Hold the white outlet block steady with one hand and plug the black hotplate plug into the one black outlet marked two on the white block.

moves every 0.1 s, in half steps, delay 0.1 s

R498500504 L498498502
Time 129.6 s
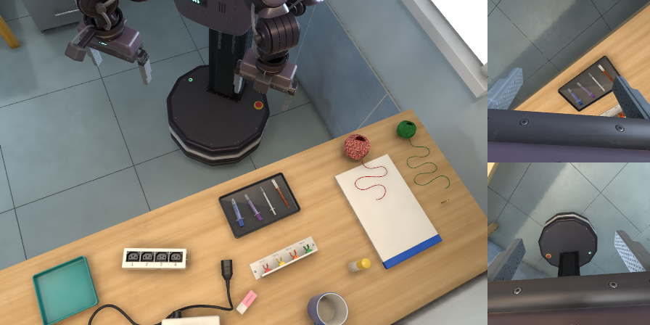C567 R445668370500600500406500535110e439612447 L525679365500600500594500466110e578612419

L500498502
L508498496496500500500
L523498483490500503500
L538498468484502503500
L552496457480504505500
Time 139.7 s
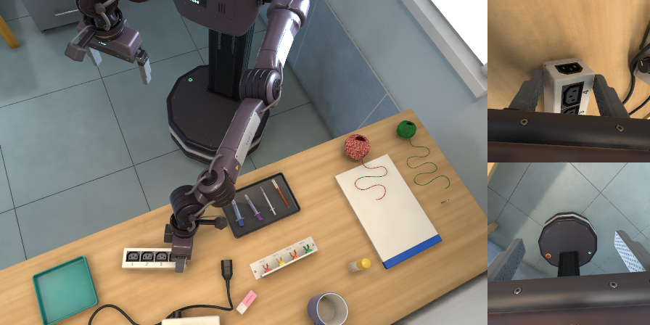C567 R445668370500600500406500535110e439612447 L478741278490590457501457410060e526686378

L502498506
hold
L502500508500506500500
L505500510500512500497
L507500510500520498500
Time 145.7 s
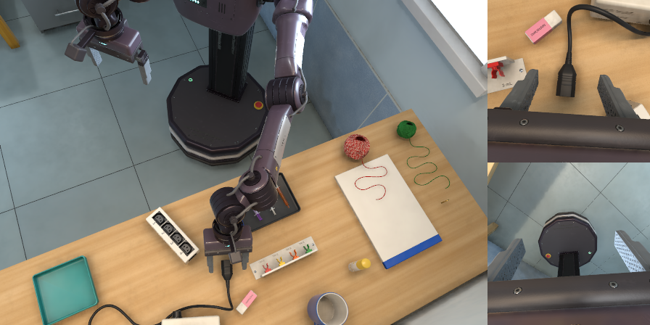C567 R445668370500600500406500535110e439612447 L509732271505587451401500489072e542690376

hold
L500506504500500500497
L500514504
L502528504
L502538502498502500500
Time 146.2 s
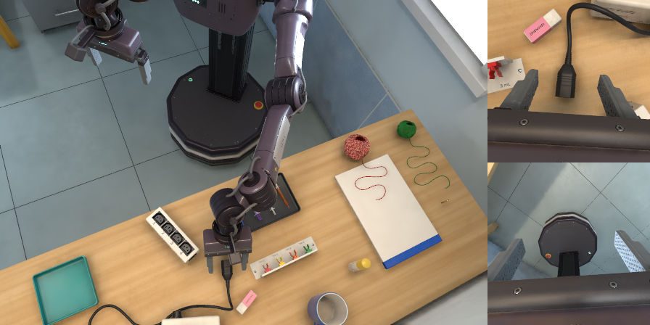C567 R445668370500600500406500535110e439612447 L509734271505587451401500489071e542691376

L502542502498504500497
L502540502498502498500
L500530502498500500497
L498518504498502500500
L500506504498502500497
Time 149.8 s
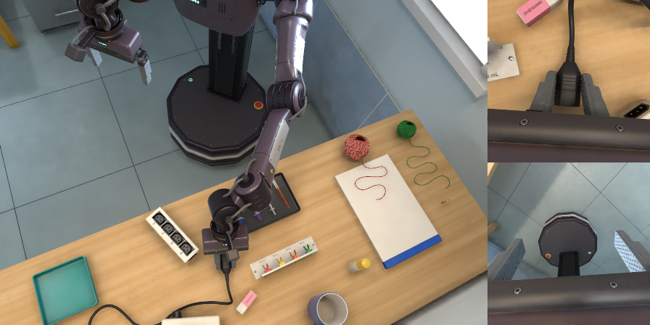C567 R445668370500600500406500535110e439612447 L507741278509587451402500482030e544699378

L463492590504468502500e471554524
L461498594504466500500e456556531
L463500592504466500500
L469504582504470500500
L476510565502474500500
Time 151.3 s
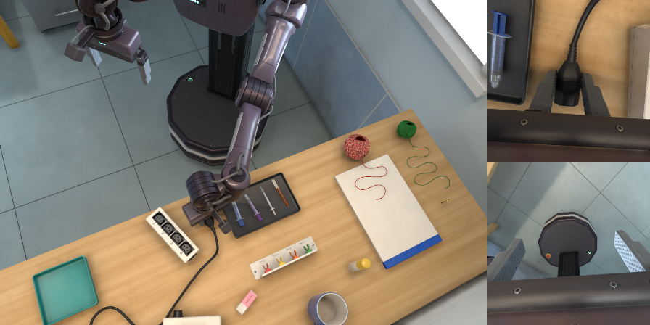C567 R445668370500600500406500535110e439612447 L495746306502600498415500447031e525705385

L500500506529498518500
L500500506525498517508
L502500506519500513500
L502500506512500507500
L502500508506498504500
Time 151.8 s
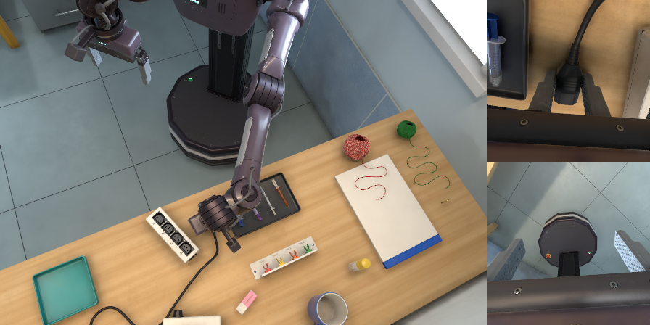C567 R445668370500600500406500535110e439612447 L495746306489598519415500447031e529691379

hold
hold
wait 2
L502500508500500500514
L502500508500500500507
hold
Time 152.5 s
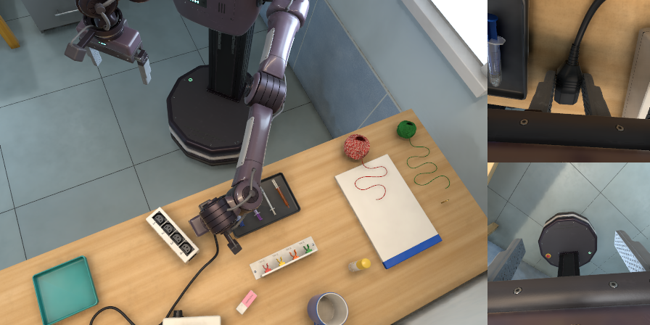C567 R445668370500600500406500535110e439612447 L495746306488597519415500447036e529691378

hold
L500496506500500500497
hold
L500496506
L500498504498504500500
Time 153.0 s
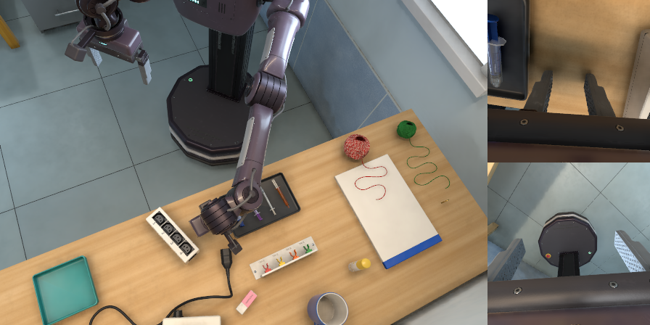C567 R445668370500600500406500535110e439612447 L496746306488597519415500447042e530691378

L502498502496508498497
L502498504496510498500
L502498504
L500498506500502500500
L500498506500502500500
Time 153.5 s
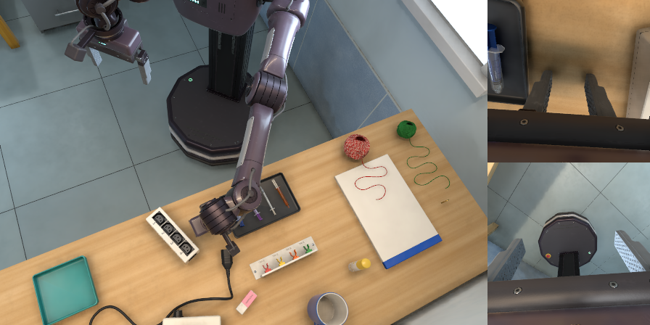C567 R445668370500600500406500535110e439612447 L496746305490598518412500452039e530690378

hold
hold
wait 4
L501496510
hold
L501498510
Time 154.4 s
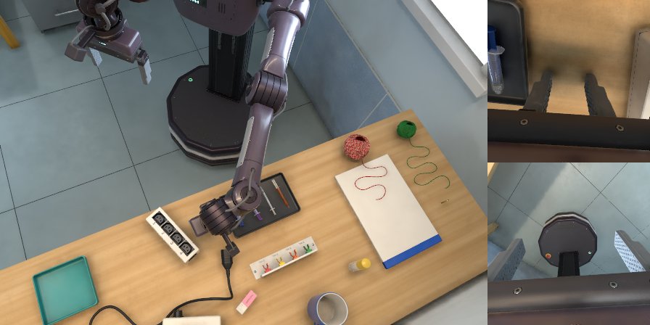C567 R445668370500600500406500535110e439612447 L496746305490598518412500453039e530690378

hold
hold
L500486506498500500515
L502474502
L506466496494504498500
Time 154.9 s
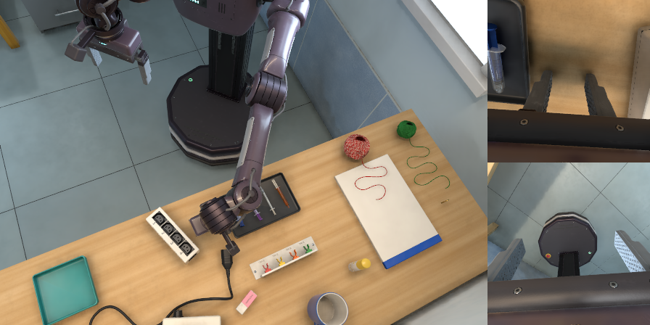C567 R445668370500600500406500535110e439612447 L496745305490598517412500453039e530690378

L511460487486510497500
L515466477480514497500
L518474467476516497500
L522480463474518495500
L522482463474518493500
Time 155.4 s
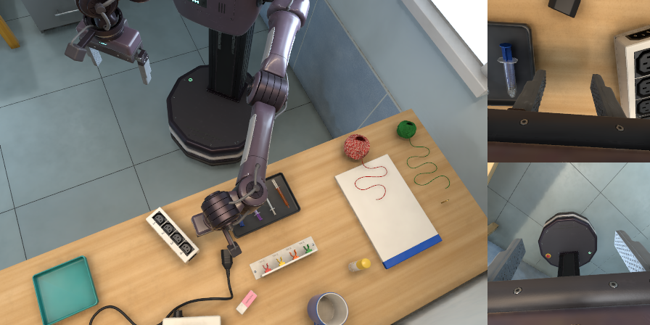C567 R445668370500600500406500535110e439612447 L500737297494600501407495464054e531690378

L522486463474518493500
L522486461474518493500
L522488461473518491500
L520490463473518489500
L520492467475518489500
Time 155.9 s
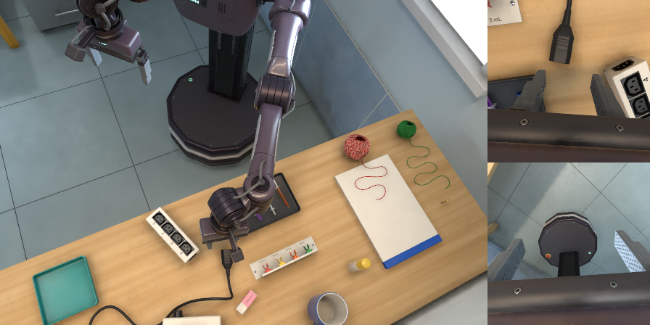C567 R445668370500600500406500535110e439612447 L506734285500597477402495482054e536692377

L516494469477514491500
L513494477484510493500
L507496488490508497500
L504496498494504498500
L500498504
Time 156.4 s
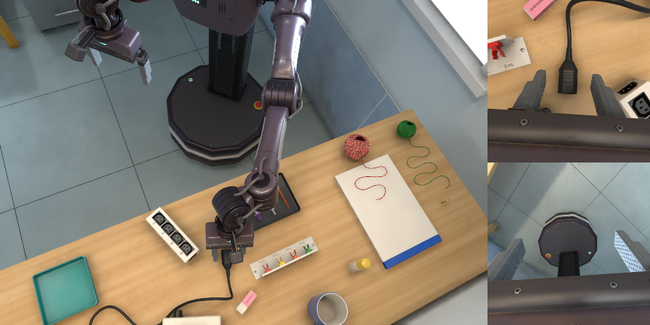C567 R445668370500600500406500535110e439612447 L510733278503593462400500493054e540694377

hold
hold
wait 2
L498496502
hold
hold
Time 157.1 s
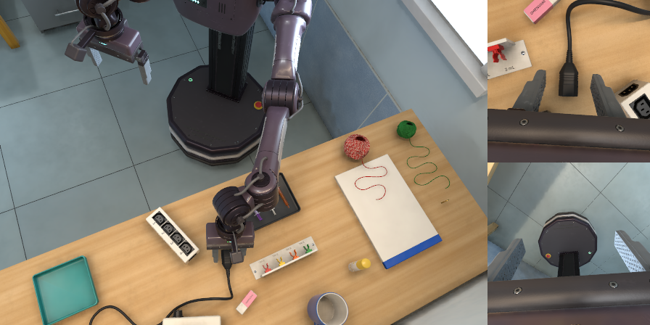C567 R445668370500600500406500535110e439612447 L510733277503592462400500493054e540694377

L500498504
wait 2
L498504504500498500500
L498512504
L500526504502498500500
L500536504504496502500
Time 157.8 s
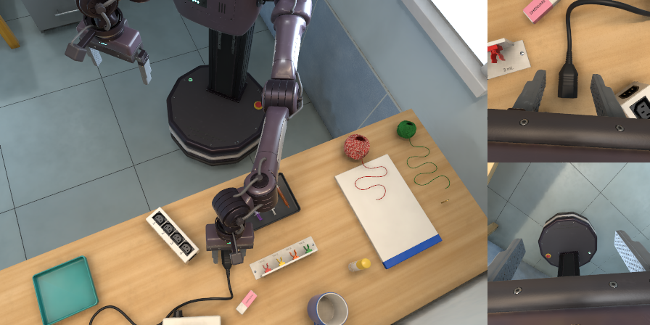C567 R445668370500600500406500535110e439612447 L510735277503593462400500492054e540694377

L498538504504496502500
L498536504502496500500
L500528504502496500500
L500516506
L498504506
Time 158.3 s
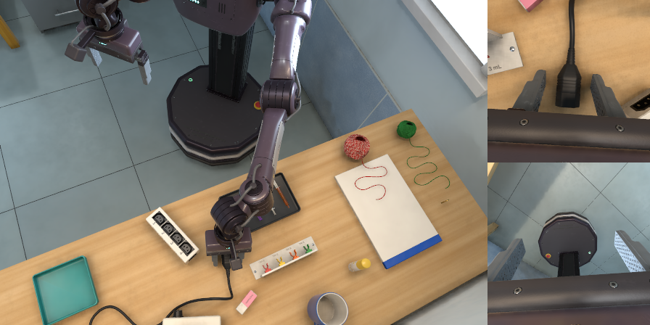C567 R445668370500600500406500535110e439612447 L510745277504594466401500488054e539694378

L500500506
hold
hold
L498498506500500500497
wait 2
L500496504
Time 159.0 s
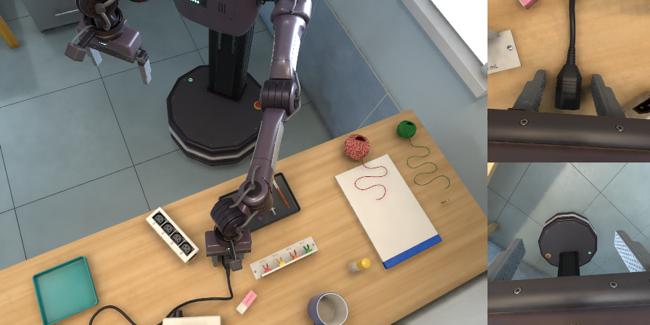C567 R445668370500600500406500535110e439612447 L510746277504594466401500488051e539694378

L500496504500500500497
hold
L500498506500500500497
hold
L500498506500500500497
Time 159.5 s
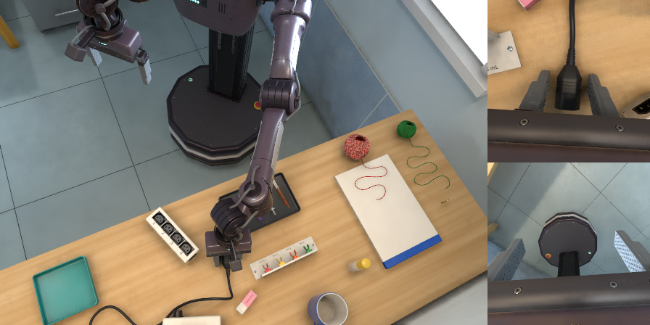C567 R445668370500600500406500535110e439612447 L510746277504594466401500489045e539694377

hold
L498496506500500500497
hold
L500498506498500500497
L500498506
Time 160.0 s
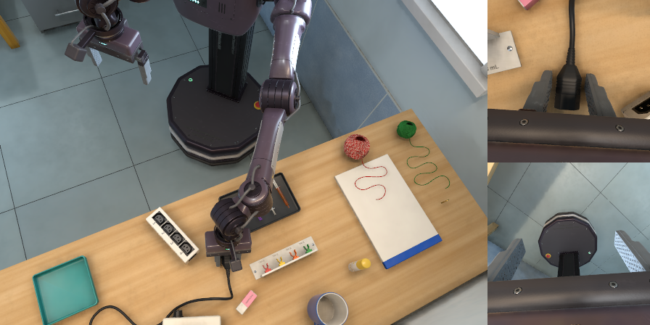C567 R445668370500600500406500535110e439612447 L510746277504594465401500488036e539694378

L500498506500500500497
hold
L498496506500500500497
hold
L500496504500500500497
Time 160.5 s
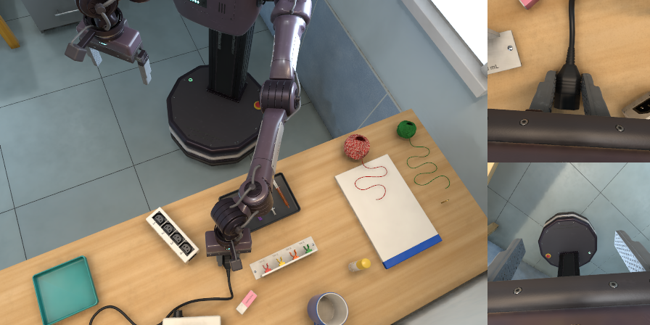C567 R445668370500600500406500535110e439612447 L510746277504594466401500488030e539694378

hold
hold
L498498506
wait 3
L497488512500498500500
L493480522500496500500
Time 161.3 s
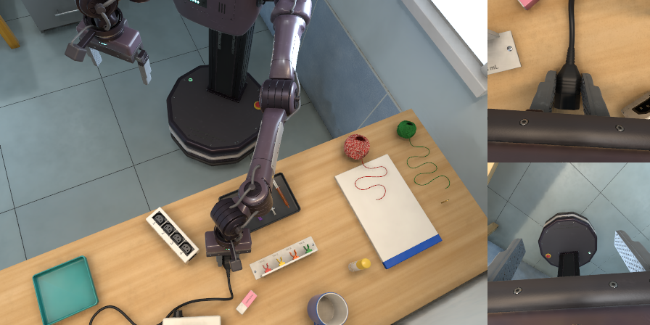C567 R445668370500600500406500535110e439612447 L510746277504594466401500488030e539695378

L483478545500488500500
L472480566500480500500
L461488582500474500500e472572536
L455496593500470500500
L457502593500470498500
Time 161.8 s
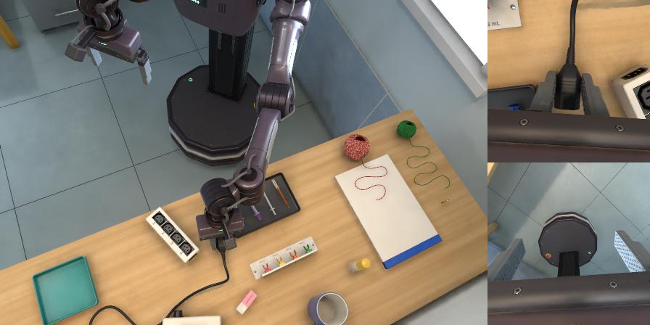C567 R445668370500600500406500535110e439611447 L503742292509594466404499472030e534712386

L462504580500474498500
L473510556504482500500
L486516533508488504500
L497514518514494507500
L501510510523498511500
